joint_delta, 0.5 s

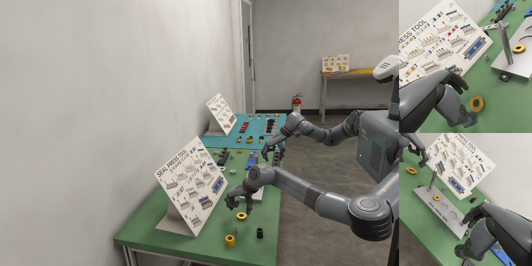R joints 7 55 -9 144 37 -92 46, 471 -240 120, 1 0 -100, 100 2 1, 51, tips 16 13 123, 27 81 124, 6 81 124, -13 40 66. L joints 58 56 -62 104 57 -55 34, 642 102 56, 0 0 -100, -87 50 0, 57, tips 17 -10 124, 27 -83 125, 6 -84 125, -13 -40 67. Torso joints 623. Base. Camera 605 1029 721, 18 -93 -33, -98 -15 -10

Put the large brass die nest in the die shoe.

R419432680433497470394501t500500500i500500500m500500500r500500500 L498499499497499503498501t500500500i500500500m500500500r500500500 B500500500
